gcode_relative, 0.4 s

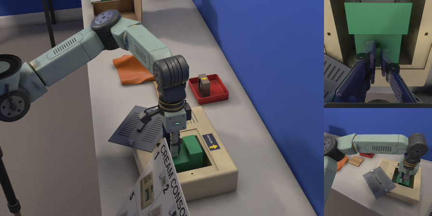R 651 -269 884, 0 0 -100, 2 -100 0, 7. Camera 436 -1158 1706, 17 78 -60, 97 -24 -4

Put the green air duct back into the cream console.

G91 G1 X-0.5 Y1.3 Z-11.3 A0.0 B0.0 C0.0 S0.2
